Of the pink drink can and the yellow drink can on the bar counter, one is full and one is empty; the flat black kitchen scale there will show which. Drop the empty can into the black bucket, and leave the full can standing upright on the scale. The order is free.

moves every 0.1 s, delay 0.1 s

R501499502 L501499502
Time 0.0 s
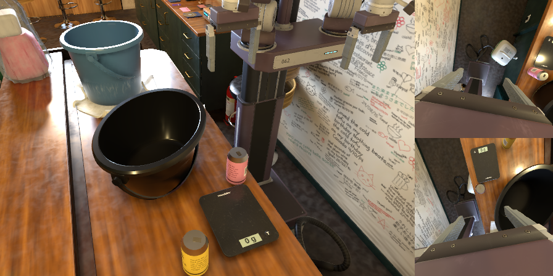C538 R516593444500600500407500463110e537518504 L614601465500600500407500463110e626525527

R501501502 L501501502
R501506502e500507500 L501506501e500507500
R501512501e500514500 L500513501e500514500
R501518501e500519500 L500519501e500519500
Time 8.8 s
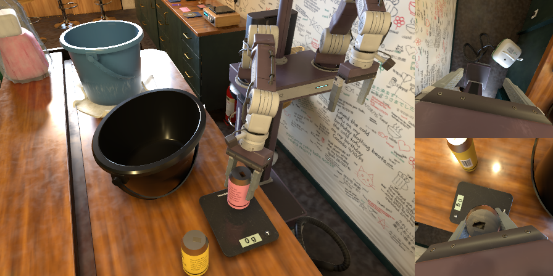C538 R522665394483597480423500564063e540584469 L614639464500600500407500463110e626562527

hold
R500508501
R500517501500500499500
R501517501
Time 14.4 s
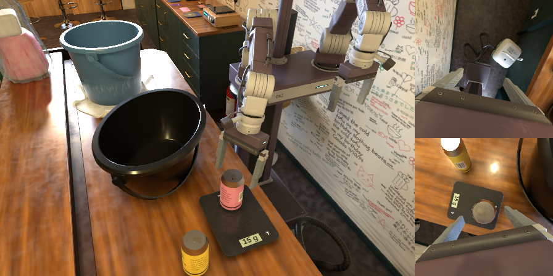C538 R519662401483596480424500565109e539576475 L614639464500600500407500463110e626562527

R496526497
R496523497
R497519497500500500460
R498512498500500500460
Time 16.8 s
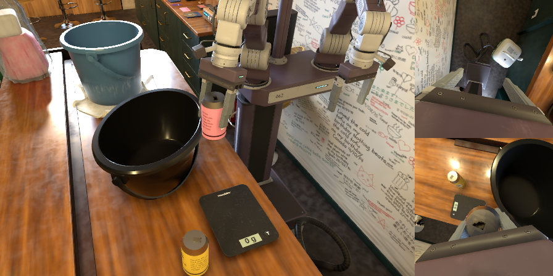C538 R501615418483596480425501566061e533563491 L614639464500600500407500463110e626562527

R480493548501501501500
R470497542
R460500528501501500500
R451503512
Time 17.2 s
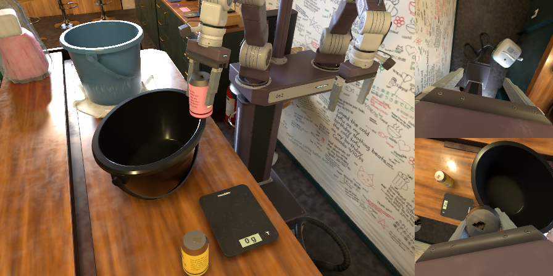C538 R487613436483597480426501567061e531557503 L615639465500600500407500463110e626562527

R450512503501501500500
R455525501
R464536503500501501500
R473542507
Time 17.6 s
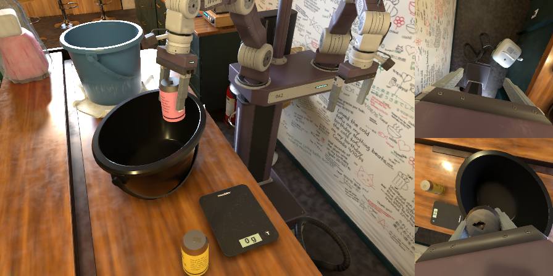C538 R470623436484597482426500568061e521563499 L614639464500600500407500463110e626562527

R479545509499501502500
R483546509
R487541508500501501500
R491533507
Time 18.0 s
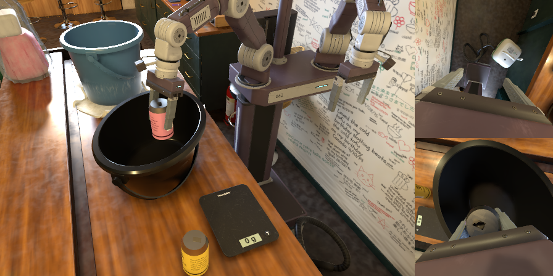C538 R461644439482597482427500569061e516565498 L614639465500600500407500463110e626562527

R495520505
R499507503
hold
R502499501
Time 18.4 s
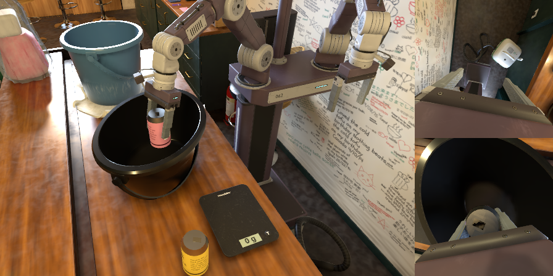C538 R460648440482597482427500569061e515566498 L614639465500600500407500463110e626562527

R501499501500500500540
R500499501500500500540
R500499501499500500540
R501498501499500499510
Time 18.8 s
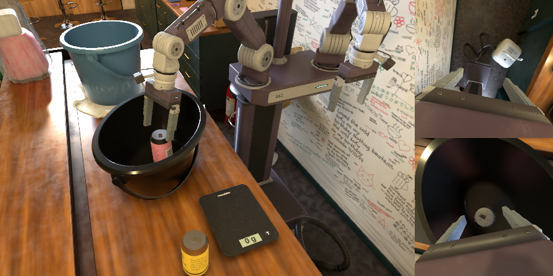C538 R460648440482597481427500569109e515566498 L614639465500600500407500463110e626562527

hold
R501499501500500500500
hold
hold
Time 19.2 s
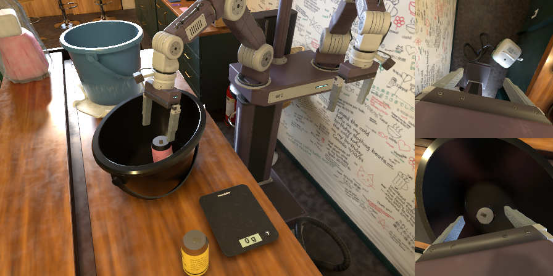C538 R460648440483597481427500569110e515566498 L614639465500600500407500463110e626562527

hold
R502487502
R503473503500500501500
R505461500500499501500
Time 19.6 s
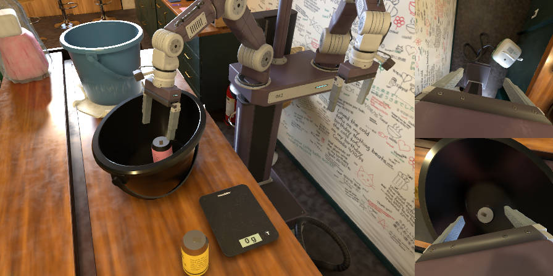C538 R461640440482596481427500569110e516565499 L614639465500600500407500463110e626562527

R509456494499497502500
R515461481496494504500
R519470468493492506500
R522482460490491507500
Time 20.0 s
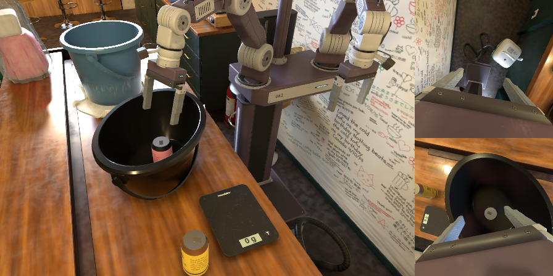C538 R467625430477593472421499562110e521562499 L614639465500600500407500463110e626562527

R523491457488490508500
R524498456487490508500
R524502455486490508500
R524506455486491508500
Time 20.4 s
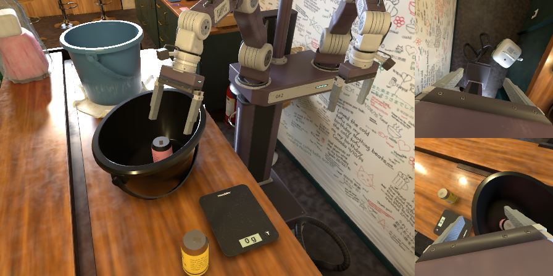C538 R476625412472585455414499551110e527561498 L614639465500600500407500463110e626562527

R524508455485491507500
R524510454485491507500
R524512455485492507500
R524516457484493506500
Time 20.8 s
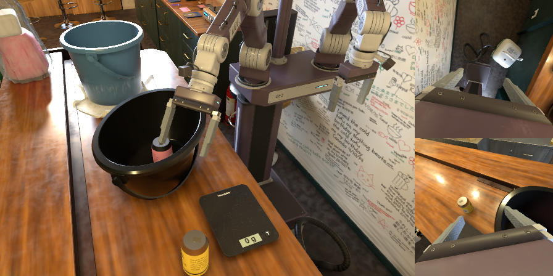C538 R486630392471571435409499540110e530563493 L614639465500600500407500463110e626562527

R522517460485493505500
R518516469488494504500
R514514479490496503500
R512513484491497503500
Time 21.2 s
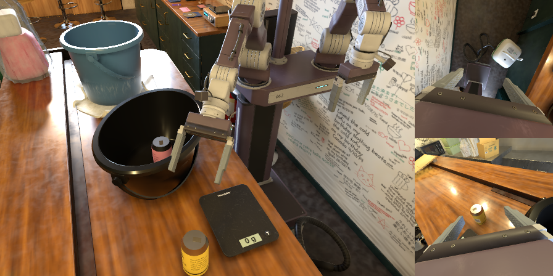C538 R493637378473556422405500533110e530569485 L614639464500600500407500463110e626562527

R512515484492498503500
R512524482491498503500
R511530483491497503500
R507530490494498501500
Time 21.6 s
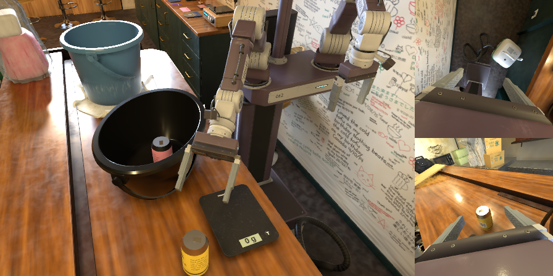C538 R497647370473545415404499529110e530577477 L614639465500600500407500463110e626562527

R503522496497499500500
R501511501
hold
hold
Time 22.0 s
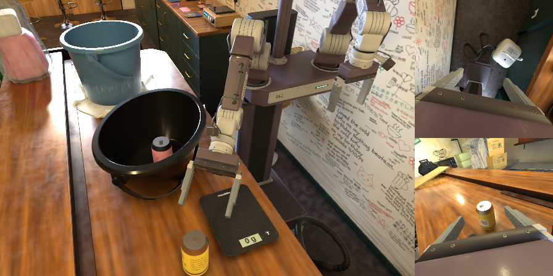C538 R498653369474543414404500529110e529581474 L614639465500600500407500463110e626562527

hold
R499505494499500500500
R497512488
R495516485
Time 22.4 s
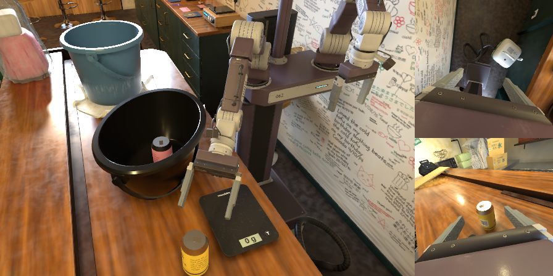C538 R497656366474542413404500529110e529585471 L614639465500600500407500463110e626562527

R495516484
R495515484
R495515484
R495515484
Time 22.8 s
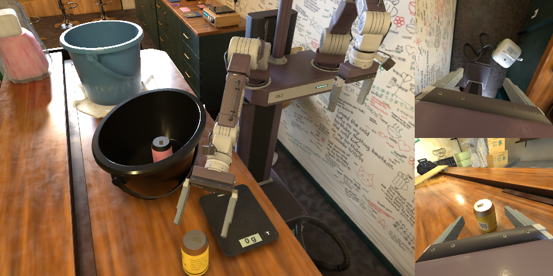C538 R495663358474542413404500529110e527596466 L614639464500600500407500463110e626562527

R495515484
R495515483
R495515483
R496512487
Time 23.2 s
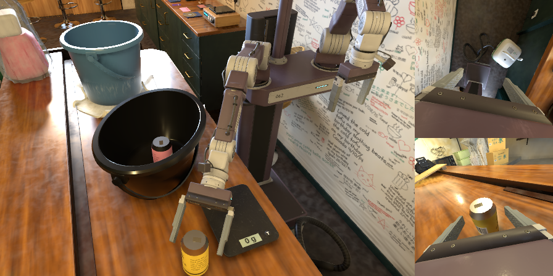C538 R492671350474543413404500529110e526610462 L614639464500600500407500463110e626562527

R497508492499500501460
R499504497499500501460
R500501500499500500460
R501498501500500500486
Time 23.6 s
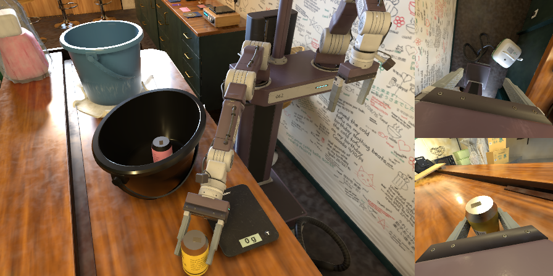C538 R491673347474542413404500529070e525616462 L614639464500600500407500463110e626562527

hold
hold
hold
hold
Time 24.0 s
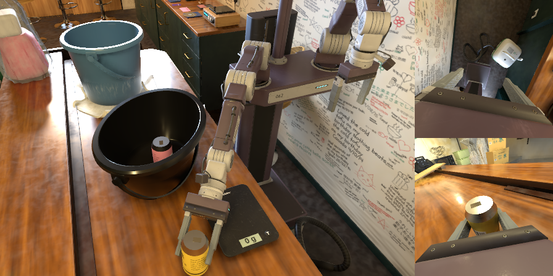C538 R491673347474542413404500529065e525616461 L614639464500600500407500463110e626562527

hold
hold
hold
hold
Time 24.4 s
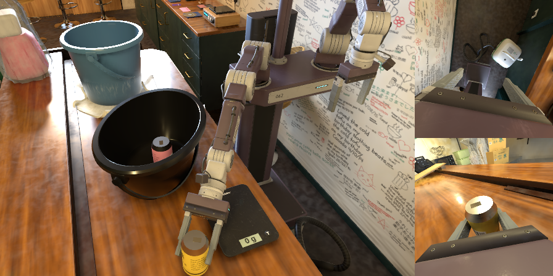C538 R491673347474542413404500529065e525616461 L614639464500600500407500463110e626562527

hold
R502486502
R503474503499500499500
R506465508
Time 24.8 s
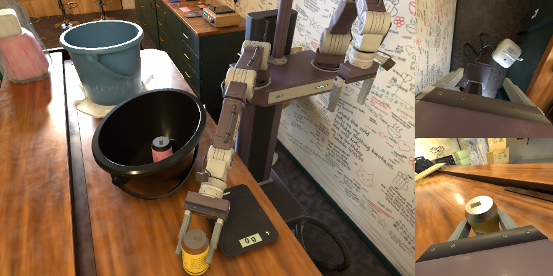C538 R492667347474542413404501529065e526612462 L614639464500600500407500463110e626562527

R511465516500499500500
R516471522500498501500
R520480526500498500500
R523487529500498500500
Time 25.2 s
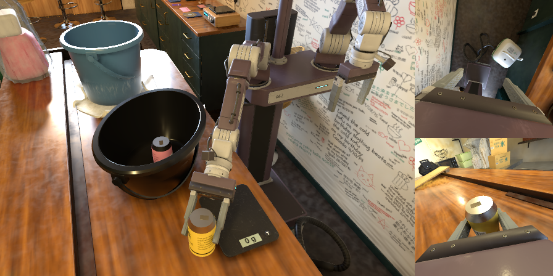C538 R498658355476542412404500527065e528594467 L614639465500600500407500463110e626562527

R525492531500497500500
R527496534500497500500
R530498537500497500500
R530501538500496500500
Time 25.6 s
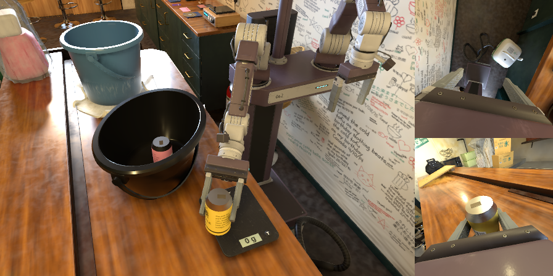C538 R511656371480542411403500522065e533581473 L614639464500600500407500463110e626562527

R529505536500496500500
R522509528500497500500
R514511518500498500500
R507508509
